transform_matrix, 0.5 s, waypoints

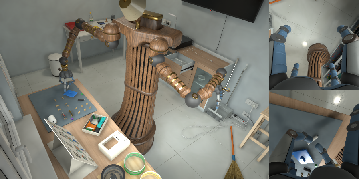R 372 -623 36, 6 6 -100, -66 75 1, 20, tips 0 -20 163, 145 0 159, 0 20 163, -143 0 161. L -153 713 212, 0 0 -100, 66 75 0, 195, tips 0 110 179, 110 0 179, 0 -110 179, -110 0 179. Base. Camera 1322 836 1279, -66 -42 -62, -58 82 6
right matrix: -0.752 -0.657 0.056 0.372 -0.654 0.754 0.056 -0.623 -0.079 0.006 -0.997 0.036; gripper: 0.020; thumb: 0.000 -0.020 0.163; index: 0.145 0.000 0.159; middle: 0.000 0.020 0.163; ring: -0.143 0.000 0.161
left matrix: -0.751 0.660 0.001 -0.153 0.660 0.751 -0.004 0.713 -0.003 -0.003 -1.000 0.212; gripper: 0.195; thumb: 0.000 0.110 0.179; index: 0.110 0.000 0.179; middle: 0.000 -0.110 0.179; ring: -0.110 0.000 0.179
base: 0.000 0.000 0.000

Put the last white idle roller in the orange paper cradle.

right matrix: -0.752 -0.657 0.057 0.373 -0.655 0.754 0.052 -0.621 -0.077 0.001 -0.997 0.008; gripper: 0.019; thumb: 0.000 -0.019 0.163; index: 0.147 0.000 0.158; ring: -0.147 0.000 0.156
left matrix: -0.751 0.660 0.000 -0.152 0.660 0.751 -0.004 0.713 -0.003 -0.003 -1.000 0.211
